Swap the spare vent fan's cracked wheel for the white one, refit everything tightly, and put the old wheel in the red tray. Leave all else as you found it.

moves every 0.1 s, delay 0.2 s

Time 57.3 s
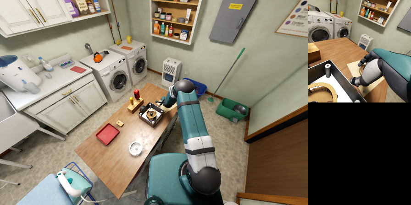C551 R512706411459589518534497594026t515518625i516576626m506544574e533582337

R466503464502509520500t500501500i499499500
R473502472501506516500
R481502480500504511500t500499500
R490501491500502506500
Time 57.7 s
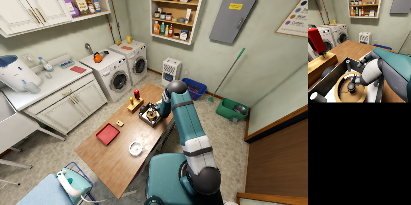C551 R498706397439574527546506588022t515521625i515572626m506544574e525582335

hold
hold
hold
R499512499t500501500i500499500
R500523499
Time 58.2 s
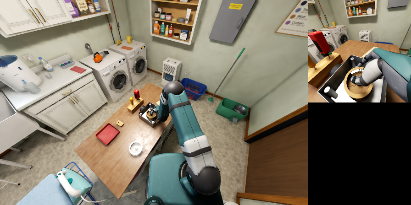C551 R496706394435571528548508588023t515521624i515573626m506544574e524583335

R500526499
R500524500
R501519500
R501513500
